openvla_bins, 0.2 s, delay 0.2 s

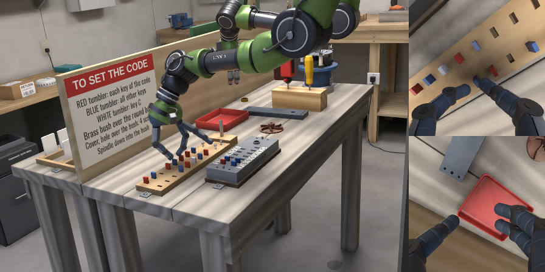R 98 -205 1524, 10 93 34, 7 34 -94, 45, tips 0 -31 145, 12 30 146, -12 30 146. L -83 47 1171, 17 94 29, -95 23 -19, 53, tips 0 11 145, 12 -103 128, -12 -15 146. Base. Camera 490, -10 -93 -34

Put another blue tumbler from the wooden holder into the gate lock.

128 128 128 128 128 128 91 128 128 128 128 128 128 128 128 128 128 128 128 128 128 128 106 128 128 128 128 128 128 128 128 128 128 128 128
